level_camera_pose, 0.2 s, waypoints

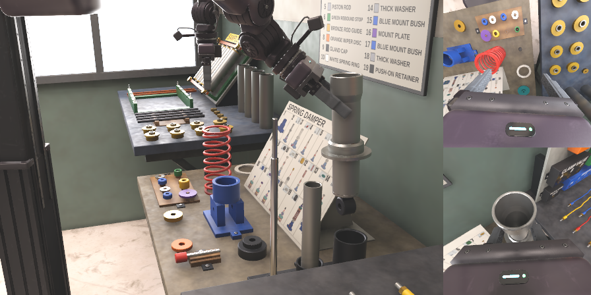R 229 208 861, 75 62 -21, -27 -1 -96, 52. L -50 254 1424, 0 100 0, -1 0 100, 110. Base. Camera 575, -1 31 95, 100 3 0
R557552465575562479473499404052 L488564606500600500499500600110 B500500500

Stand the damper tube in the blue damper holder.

R548549473581554476471500404039 L487563606500600500499500600110
